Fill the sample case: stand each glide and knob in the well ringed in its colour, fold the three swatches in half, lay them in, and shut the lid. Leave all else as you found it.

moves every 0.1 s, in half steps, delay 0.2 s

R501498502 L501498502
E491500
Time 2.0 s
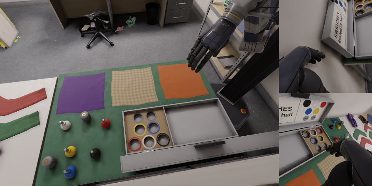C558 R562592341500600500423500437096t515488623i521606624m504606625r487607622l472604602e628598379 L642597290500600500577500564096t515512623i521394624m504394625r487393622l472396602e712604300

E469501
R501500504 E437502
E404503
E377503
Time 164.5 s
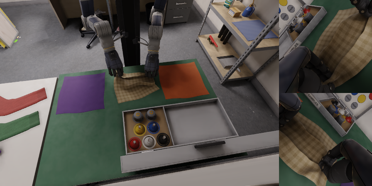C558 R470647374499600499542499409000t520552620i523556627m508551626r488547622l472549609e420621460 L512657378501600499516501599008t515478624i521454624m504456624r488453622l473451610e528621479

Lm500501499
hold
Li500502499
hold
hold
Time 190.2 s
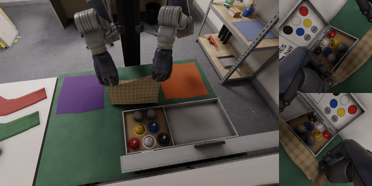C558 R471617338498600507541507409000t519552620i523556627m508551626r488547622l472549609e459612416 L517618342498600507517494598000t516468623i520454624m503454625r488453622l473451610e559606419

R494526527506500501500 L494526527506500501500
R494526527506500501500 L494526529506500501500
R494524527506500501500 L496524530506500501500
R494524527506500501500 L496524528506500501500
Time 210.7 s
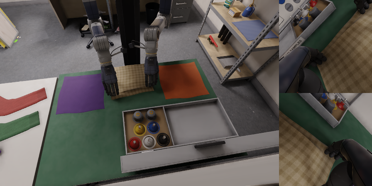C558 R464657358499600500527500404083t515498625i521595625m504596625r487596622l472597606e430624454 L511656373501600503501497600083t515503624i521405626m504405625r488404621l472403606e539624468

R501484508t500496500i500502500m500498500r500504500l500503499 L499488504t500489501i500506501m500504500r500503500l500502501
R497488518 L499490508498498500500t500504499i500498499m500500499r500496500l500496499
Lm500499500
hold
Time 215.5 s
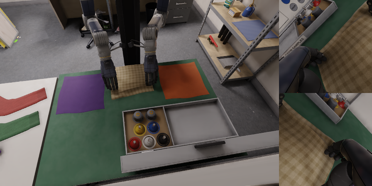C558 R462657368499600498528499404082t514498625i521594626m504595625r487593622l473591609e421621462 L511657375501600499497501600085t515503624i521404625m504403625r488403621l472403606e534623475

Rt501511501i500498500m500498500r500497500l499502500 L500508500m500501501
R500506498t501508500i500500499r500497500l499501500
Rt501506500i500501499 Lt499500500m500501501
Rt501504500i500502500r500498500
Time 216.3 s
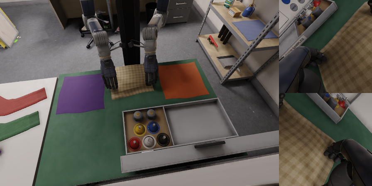C558 R462657368499600499528499404076t514500624i521590626m504591625r487587622l473588609e421621462 L511657375502600498497502600085t515504624i521404625m504404625r488403621l472403606e534623475

R500506500t501508501i500498500m500499500 Lt500493500i500506500m500505500r500506500l500504502
Rt501513501i500496500m500497500l500499500
R500508500t501514501i500496500r500499500 Li500506500r500506500l500504502
Ri500497500 Lt500497501i500506500r500506500l500504502
Ri500497500m500497500r500499500l500499500 Li500506500m500501500r500506500l500505501
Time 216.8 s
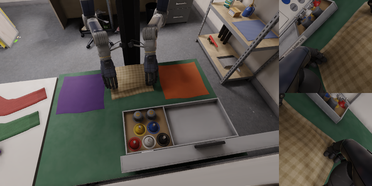C558 R462657368499600499528499404074t514500624i521588626m504590625r487586622l472588609e421621462 L511657375502600498497502600081t515503624i521409625m504404625r488408621l472406607e533623475

Rt501513500r500499500 Li500506500r500505500l501505501
R500506498 Lt500498500i500506500r500505500l500506500
Rt501514500i500497500m500497500r500499500l500499500 Li500505500r500505500l500505500
Rt501513500i500496500m500496500r500498500l500498500 Lt500499500i500505500r500505500l500505500
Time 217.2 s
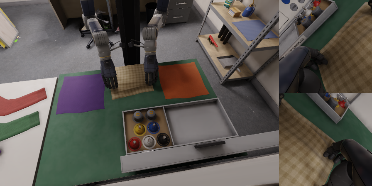C558 R462657368499600499528499404072t514501624i521586626m504589625r487585622l472586609e421621462 L511657375502600499497501600078t515502624i521416625m504405625r488415621l472412609e534623475

Rt501513500r500497500l500498500 Li500505500r500505500l500505500
R500508498t501513500i500496500m500496500r500497500l500498500 Lr500505500l500505500
Rt501514500i500496500r500497500l500498500 Li500505500m500499500r500505500l500505500
Rm500497500l500498500 Lr500504500l500505500
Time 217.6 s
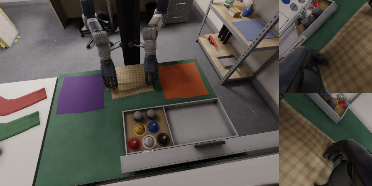C558 R462657368499600499528499404065t514505624i521584626m504586625r487583622l473584609e421621462 L511657375502600498497502600077t515503624i521418625m504405625r488421621l472419609e534623475

R500506498m500497500r500498500l500498500 Li500505500r500504500l500505500
Rt501514500i500497500 Lt500496501i500501500m500501500r500494500l500493500
Rt501514500i500496500m500497500r500498500l500498500 L500510502t500491501i500503500m500502500r500491500l500490500
Lt500486501i500505499m500503500
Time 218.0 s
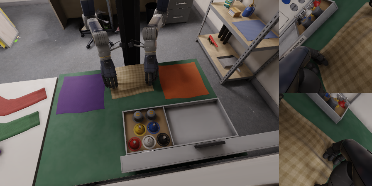C558 R462657368499600499528499404060t514507624i521581626m505583625r488580622l472581609e421621462 L511657375501600498497502600076t515503624i521419625m504405625r488427621l472426609e533623475

Rm500497500r500498500l500498500 L500508502
Rt501514499i500497499r500498500 Lt500486501i500506500m500503500
R501508496m500498500r500498500l500498500 Li500504500m500504500r500501500l500501500
Rt501514499i500497500m500498500r500498500l500498500 Lt501487500
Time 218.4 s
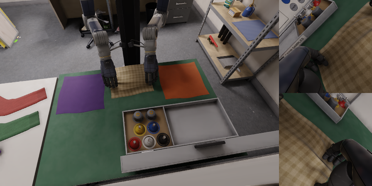C558 R462657368499600499528499404056t514508624i521579626m505580625r488578622l472580609e421621462 L511657376501600499497501600072t515500624i521422625m504406625r488418621l472416609e534623475

Rt502514499i500498500m500497500r500498500l500498500 Li500504500m500503500r500502500l500502500
Ri500498500r500498500l500498500 Lt501487500m500503500
R501506496t502514499i500498500m500497500r500498500l500498500 Lt501487500i500504500m500505500r500503500l500502500
Ri500498500r500498500l500498500 Li500505499m500505500r500503500l500503500
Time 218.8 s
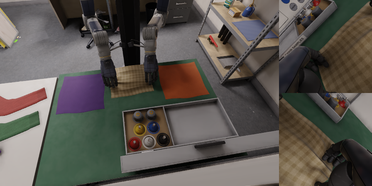C558 R462657368499600499528499404051t514511624i521575625m505578625r488575622l472577609e421621462 L511657376501600499497501600065t515496624i521425625m504408625r488419621l472418609e534623475

R501508496t501514499i500498500m500497500r500498500l500498500 Lt500488500i500506499r500503500l500503500
Ri500498500m499497500r500497500l500498500 Lt500487500m500503500r500503500l500503500
Ri500498500l500498500 Li500503500m500504500
Rt501514499i500498500m500497500r500498500l500498500 Lr500502500l500502500
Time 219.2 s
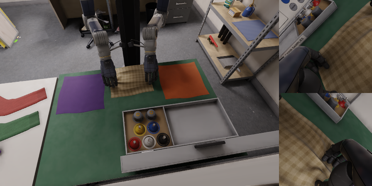C558 R462657368499600499528499404045t514514624i521572625m504575625r488572622l472574609e421621462 L511657376501600499497501600058t515494624i521431624m504412625r488423621l472422609e534623475

Rr500498500l500498500 L503506496t501487500
Ri500498499m500497499 Li500501500m500503500r500502500
R501506494t501515498r500498500l500498500 L503508496t501488499i500502500m500504500r500502500l500502500
Ri500498500 Lt501488499i500502500r500502500
Rm500498500l500498500 Lt501487499i500502500m500504500r499502500l500502500
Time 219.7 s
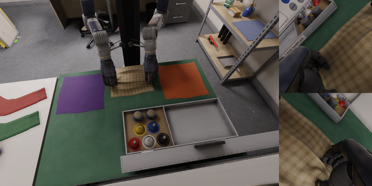C558 R462657368499600499528499404041t514515625i521570625m504573625r488569622l472572609e421621462 L511657376501600499497501600053t515491625i521432624m504415625r488425621l472423609e534623475

Rt501511498r500499500 Lt501488499i500503500m500504500r499503500l501503500
R500500498500500500500t501499501i500498501m500497501r500495500l501495500 L500500498500500500500t501488499m500504500
Ri500497501m500497501r500495500l501495500 Lt501488499i500503500m500504500r500503500l500503500
Ri500496501m500496501r500495500l500495500 L500502500t500491500i500504500m500505500r500503500l500503500
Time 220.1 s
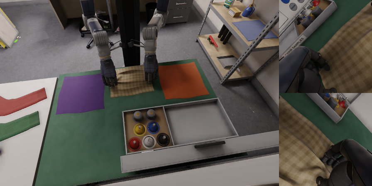C558 R462657368499600499528499404032t514522624i521568625m504570624r488568622l472570609e421621462 L511657376501600499497501600047t515487624i521435624m504417625r487428621l472426609e534623475

Ri500495500m500495500r500495500l500496500 Lt500494500i500504500m500505500r500504500l500504500
R499502504t500499500i500494500m500495500r500495500l500495500 Lt499495500i500504500m500505500r500504500l500504500
Ri500493500m500494500r500495500l500495500 Lt499495499i500504499m500505499r500504500l500504500
Ri500493500m500495500r500495500l500495500 Lt500495499i500504499m500505499r500504500l500504500
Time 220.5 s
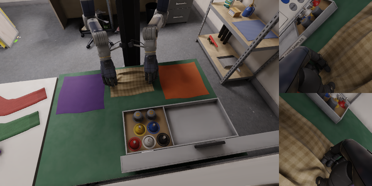C558 R462657367499600499528499404029t515521625i521564626m504565626r488561622l472563609e421621461 L511657375501600499497501600030t516475624i521439624m504422625r487432621l472430609e534623474

Ri500491499m500494500r500495500l500495500 Li500503500m500505500r500504500l500504500
Ri500495499m500494500r500495500l500495500 Lt500497500i500503500
Rm500494500r500494500l500495500 Lt500497500i500503500m500503500r500503500l500503500
Rm500494500r500494500l500495500 Lt500497500i500503500m500504500l500503500
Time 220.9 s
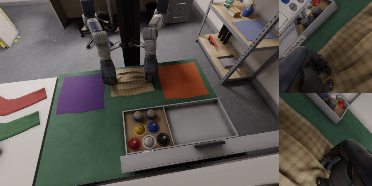C558 R462656367499600498528499404024t515520625i521559627m504558626r488555622l472557609e421621462 L511657375501600499497501600019t516470623i521444624m504427624r487438621l472436609e534623475

Ri500498499m500494500l501495500 Lt500497500i500503500m500504500r500503500l500503500
Rm500494499 Lt500497499i500503499m500504500r500503500l500503500
Rt501509499i500494498m500498498 Lt500496499i500504499m500504500r500503500l500503500
Rt501514498i500493498m500498498 Lr500503500
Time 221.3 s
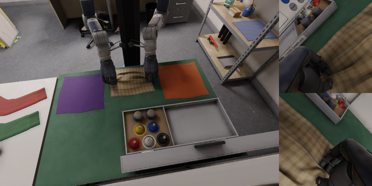C558 R462657368499600498528499404019t515521624i521557626m504551626r488548622l472551609e421621462 L511657375502600499497501600013t516467623i521447624m504431625r487441621l472439609e534623475

Rt501515498i499493498m500499499
Rt501513498i499495499m500498500 Lt500497500i499503500m500503500r500502500l500502500
Ri500496499
Rt500508498i500495499m501497499 Lt500497499i499504499r500502500
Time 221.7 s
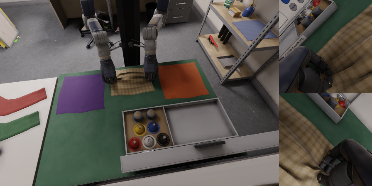C558 R462657368499600499528499404003t515531624i521550624m504548624r488547622l473549609e421621462 L511657375501600499497501600008t516464622i521449624m504434625r487445621l472442609e534623475

Ri500494499m501496499 Lt500496499i500505499m500504499r500502500l501502500
hold
R502504502t500509498i499494498 L502504502r500501500
Ri499494498 Lt500496499i499505498m500502500r500502500l500502500
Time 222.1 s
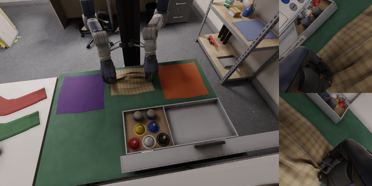C558 R462657368499600499528499404002t516532624i521550625m504547625r488547622l473549609e421621462 L511657375501600499497501600005t516463622i521450625m504436625r487447621l472444609e534623475

R499506504t500510498i499494498 L500506502t500496499m500502500
hold
R500508502 Li500503499
Rt500510497i500493497
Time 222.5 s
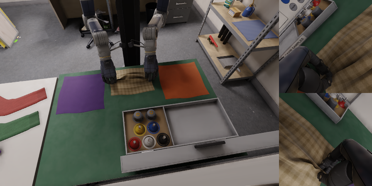C558 R462657368499600498528499404001t516532624i521549625m504547625r488547622l473549609e421621462 L511657375501600499497501600002t515462622i520453624m504438625r487449621l472447609e534623475

L502508502
R500506502 Lt501495499m500503500l500501500
Lr500501500
Li500504498
L502506502m500503499
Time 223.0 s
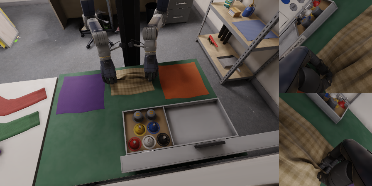C558 R462657368499600499528499404001t516532624i522549625m504547625r488547622l473549609e421621462 L511657375501600499497501600002t515462623i521452625m504438625r487449621l472448609e534623475

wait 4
R500508502 L502508502
hold
R499506504
hold
hold
R502508502 L502506502
hold
hold
R500506502
L500508500
hold
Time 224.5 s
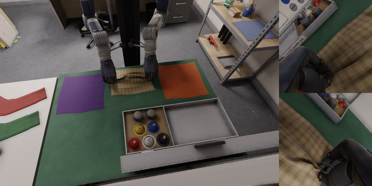C558 R462657368499600499528499404001t516532624i522549625m504547625r488547622l473549609e421621462 L511657375501600499497501600002t515462623i521452624m504438625r487450621l472448609e534623475

hold
L502506502
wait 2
Rt501514496i498492497m500496498 Lt501491497i499507498m500503499
Rt502521493i498488495m500494497 Lt502484494i498510496m500505498
Rt502523492i498487494 Lt502483493i498511495m500506498
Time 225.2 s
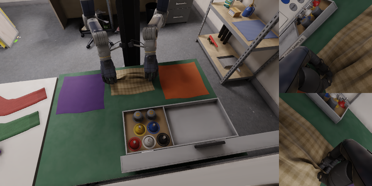C558 R462657368499600499528499404001t516532624i522549625m504547625r488547622l473549609e421621462 L511657375501600499497501600002t515462623i521452624m504438625r487450621l472448609e534623475

Li499511495r500501500l500501500
Rt501524492m501493497 L502504502t504485494
R501504504
Lt505485494m501506498
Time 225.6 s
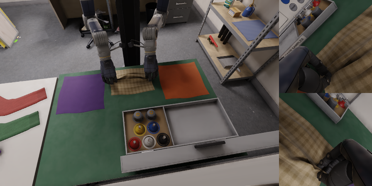C558 R462657368499600499528499404000t517532624i526547625m503547626r488547622l473549609e421621462 L511657375501600499497501600000t512459622i518452625m503440624r487451621l472449609e534623475

R502506502 L502506502
hold
Lt505484494i502513494
L502504502
Ll500501500
Lr500501500
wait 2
R502500502 L502500502
R502494502 L502494502
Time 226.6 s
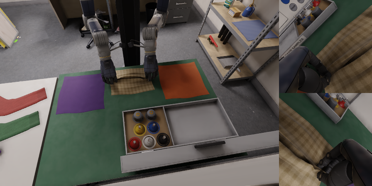C558 R462657368499600499528499404000t517532624i526547625m503547626r488547622l473549609e421621462 L511657375501600499497501600000t512459622i517452625m504440624r487451621l472450609e534623475

R502488502 L502486500
R500480502t501525491 L502478500
R500476502 L500476502
R500476502 L500476502
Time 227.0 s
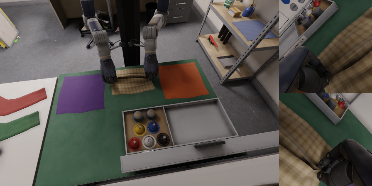C558 R462654368499600499528499404000t517532624i526547624m503548626r488547622l473549609e422622461 L511655375501600500497501600000t511458622i517452625m504443624r487452621l472450609e534623474

R500476502 L500476502
R500476502 L500478502
R500480502 L500482502
R500482500 L500482500
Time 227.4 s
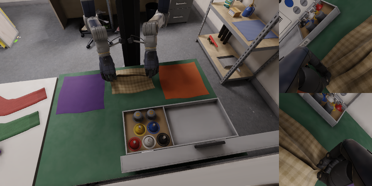C558 R462650368499600499528499404000t517532624i526547624m503548626r488547622l473549609e422622461 L511650375502600499497501600000t511458622i517452625m504443624r487452621l472450609e536623472

R500488500 L500486500
R500492502 L502492502
R500494502 L502496502
hold
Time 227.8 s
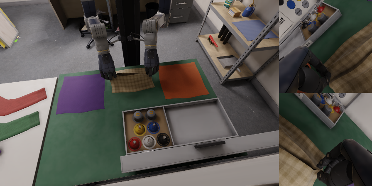C558 R462647368499600499528499404000t517532624i526547624m503548626r488547622l473549609e424622459 L511647375501600499497501600000t511458622i517452625m504443624r487452621l472450609e537624470

hold
hold
R500506502 L500504502
R499512504 L500512502
R499520504 L499520504
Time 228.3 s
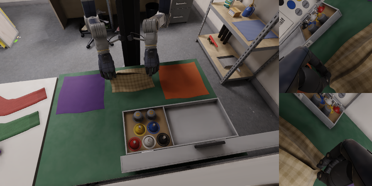C558 R462646368499600499528499404000t517532624i526547624m503548626r488547622l473549609e424622459 L511647375501600499497501600000t511458622i517452625m504443624r487452621l472450609e537624470

R499524504 L499524506
R499522504 L497522504
R499518504 L500518502
R499514504 L499514504
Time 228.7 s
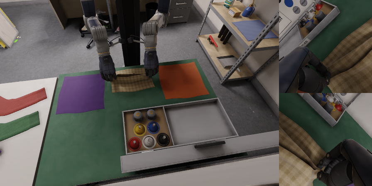C558 R462651368499600499528499404000t517532624i526547624m503548626r488547622l473549609e422622461 L511652376501600499497501600000t511458622i517452625m504443624r487452621l472450609e535623473

R500510502 L500508502
L500504502
R500502502
hold
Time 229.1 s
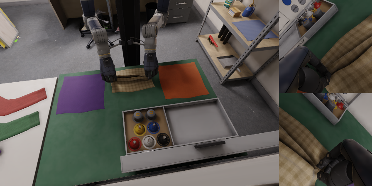C558 R462654368499600499528499404000t517532624i526547624m503548626r488547622l473549609e421621462 L510654376501600499497501600000t511458622i517452625m504443623r487452621l472450609e534623474

hold
Rt500519494i495494497m501498498r499505501l498505501 Lt505490497i502510496m500498501r500495502l499496501
Rt499495502i497516504m500523504r497525505l494524503 Lt503515505i503488504m499479505r498477505l495479503
Rt498466502i498544504m500546503r497545503l497544498 Lt502539504i502457503m500460503r498455503l497458498
Rt499454499i500549501m500553499r500549498l501544493 Lt501548501i502446499m500459500r500451498l501455492
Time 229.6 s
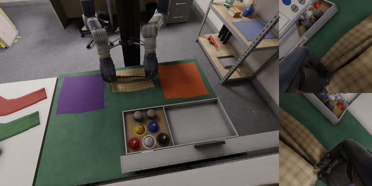C558 R462654368499600499528499404003t516534624i524551626m504553627r486556624l470557611e421621462 L511654376501600499497501600002t513460623i519450625m504437626r486443624l470443611e534623474

Ri498534497m501535495l504529491 Lt501538497i501455495r502468496
Ri498520495r503515496l503513494 Li501476494m500488498r502485496l503488495
Rr502505498l502505497 Lt501508498i500492497m500495499l502496498
Ri499507498 Ll501497499
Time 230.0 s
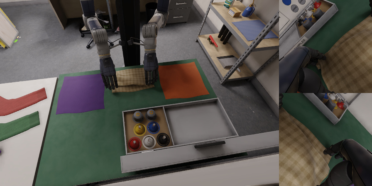C558 R462654368499600499528499404096t515489624i522599626m504605626r486604622l471602603e421621462 L511654376502600499497501600096t514510624i521393624m504396626r487395623l471398604e534623474

Li500502501
Rr500501500 Li500502501
hold
hold
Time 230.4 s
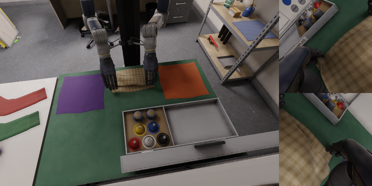C558 R462654368499600499528499404096t515488623i521606624m504606625r488607622l472603603e421621462 L511654376501600499497501600096t515512623i521393624m504394625r487394622l472397603e534623474

hold
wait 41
R501492504498500500500 L502492502498500500500
R501482506496498499500 L501480504496502501500
R503470508494498497500 L501468508494504501500
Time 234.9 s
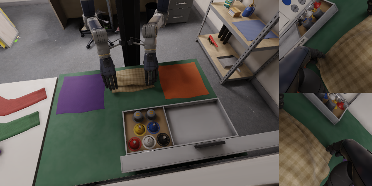C558 R462654368499600499528499404096t515488623i521606624m504606625r488607622l472603603e421621462 L511654376501600499497501600096t515512623i521394624m504394625r487394622l472397603e534623474

R502460512493496495500 L502460512492504501500
R502464514491496495500 L502464514488504502500
R500480516488496496500 L500478516488504502500
R499492518486496496500 L497490518486504500500
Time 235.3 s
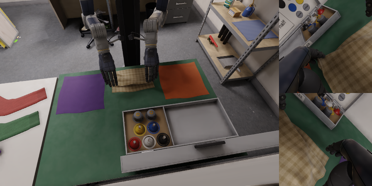C558 R462647370502600494530494405096t515488623i521606624m504606625r488607622l472603603e419621464 L511647377501600494500506600096t515512623i521394624m504394625r487394622l472397603e533622477

R499498518485498494500 L497496518484502502500
R499500518485498494500 L499500518484502502500e465472558
R499500520485496494500 L499500520484504500500
R499500522485496494500 L497502522484504500500
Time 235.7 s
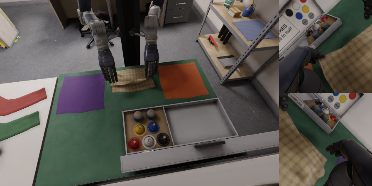C558 R462645373506598482532481407096t515488623i521606624m504606625r488607622l472603603e411616472 L510645381499598481502519598096t515512623i521394624m504394625r487394622l472397603e524617491

R501500524485496494500e465470535 L497502524484502502500
R499500524485498494500e471468536 L499500524484502502500
R499502524485498494500 L499500524484502502500
R498502526486496496500 L497502524484502502500
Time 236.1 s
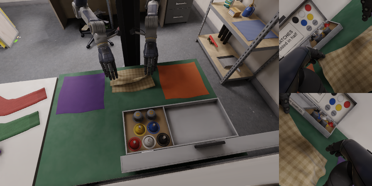C558 R462645377511596473533471410096t515488623i521606624m504606625r488607622l472603603e405611478 L510645384498596471504529596096t515512623i521394624m504393625r487394622l472397603e522612500

R498502528486496496500 L496504526484504500500
R498502528485496494500 L496504528484504500500
R498504528485498494500 L496502530486502502500
R498504530485498494500 L496502530486502502500
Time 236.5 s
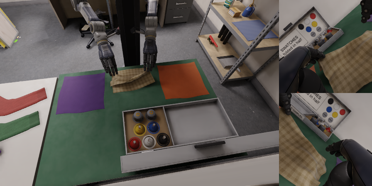C558 R462645382515592463534460415096t515488623i521606624m504606625r488607622l472603603e403604487 L509645389497591459506541591096t515512623i521394624m504393625r487394622l472397603e522605510

R498504530485496494500 L495504532484504500500
R498504530487496494500 L494506529484504500500
R496504526489496494500 L494504525488502500500
R497504520490498497500 L495504520490502501500
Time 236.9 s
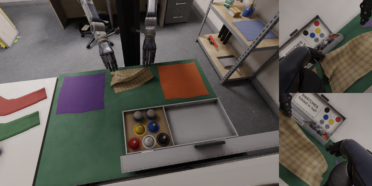C558 R461646389520585452533448422096t515488623i521606624m504606625r488607622l472603603e409595501 L507646396495585448508553585096t515512623i521394624m504393625r487394622l472397603e522596519

R498502514494498497500 L496502514492502501500
R501502510496500497500 L499502510
R501500504498500500500
R500500500 L500500500
